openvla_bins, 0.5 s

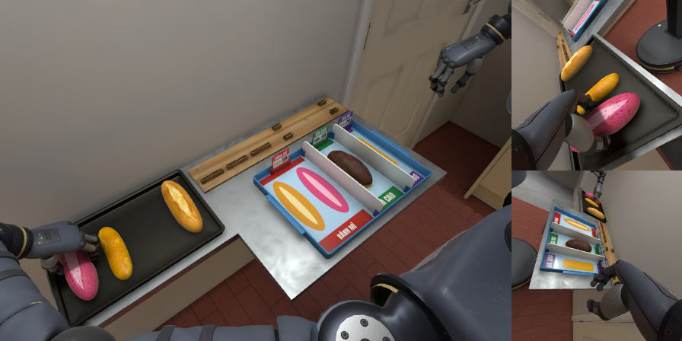R 499 -211 804, 3 66 75, -99 10 -4, 24, tips 15 27 124, 24 66 126, 7 66 125, -10 40 65, -21 39 59. L -399 203 689, -13 61 78, -81 39 -45, 48, tips 17 -14 125, 21 -78 125, 4 -78 125, -10 -40 66, -21 -39 60. Base. Camera 672, -4 -66 -75

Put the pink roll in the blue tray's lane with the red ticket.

128 128 128 128 128 128 63 128 128 128 128 128 128 128 128 128 128 128 128 128 128 128 177 84 106 128 128 128 121 128 128 128 128 128 128 128 128 128 128 128 128 128 128 128 128 128 128
